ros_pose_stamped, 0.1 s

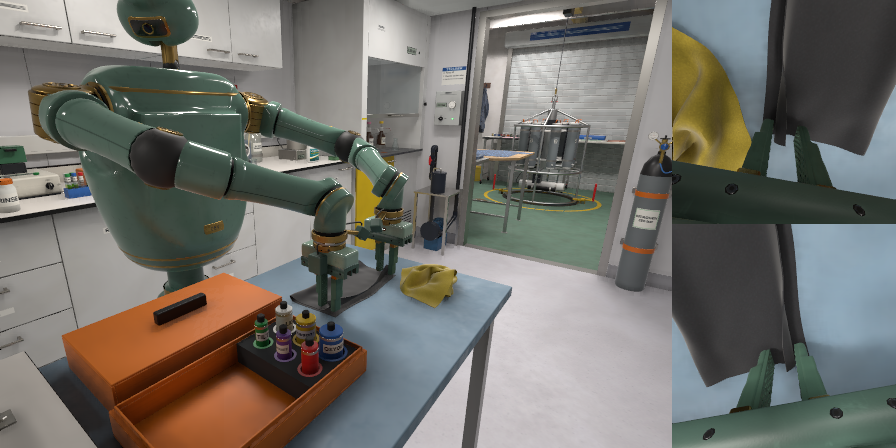R 515 -18 21, -1 -1 -100, 100 -9 0, 24. L 532 205 21, -1 -1 -100, -100 9 1, 24. Base. Camera 906 -574 391, -53 79 -29, 83 56 0
right_pose: {position: {x: 0.5153, y: -0.0181, z: 0.0208}, orientation: {x: 0.738, y: 0.674, z: -0.006, w: 0.002}}
right_gripper: {position: 0.0237}
left_pose: {position: {x: 0.5316, y: 0.2049, z: 0.0206}, orientation: {x: 0.673, y: -0.740, z: 0.000, w: 0.005}}
left_gripper: {position: 0.0237}
base: {forward: 0.0000, left: 0.0000, turn_left: 0.000}

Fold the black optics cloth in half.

right_pose: {position: {x: 0.5148, y: -0.0181, z: 0.0205}, orientation: {x: 0.739, y: 0.674, z: -0.006, w: 0.003}}
right_gripper: {position: 0.0258}
left_pose: {position: {x: 0.5313, y: 0.2050, z: 0.0201}, orientation: {x: 0.672, y: -0.740, z: 0.000, w: 0.004}}
left_gripper: {position: 0.0274}
base: {forward: 0.0000, left: 0.0002, turn_left: 0.000}
